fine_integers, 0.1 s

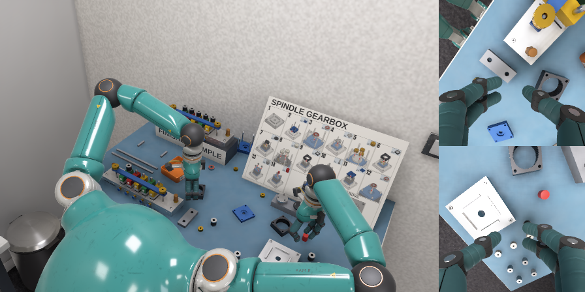R 411 -330 114, 0 0 -100, 87 -49 0, 28, tips 0 -23 145, 12 22 147, -12 22 147. L 374 54 102, 0 0 -100, 78 63 0, 27, tips 0 23 145, 12 -21 146, -12 -22 146. Base. Camera -378 -455 1014, 69 38 -62, 53 -85 7
41066,-33021,11363,27073,15890,44,2781,0,-2296,14499,1152,2223,14662,-1151,2166,14678,37417,5399,10199,-13486,-28329,-21,2696,0,2275,14504,1152,-2099,14636,-1151,-2163,14618,0,0,0

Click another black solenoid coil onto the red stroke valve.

41069,-33024,11343,27083,15896,54,2839,0,-2228,14497,1151,2217,14617,-1151,2206,14598,37698,-166,8472,-16060,-27072,-10,2665,0,2285,14502,1151,-2110,14631,-1152,-2089,14608,2,-5,0
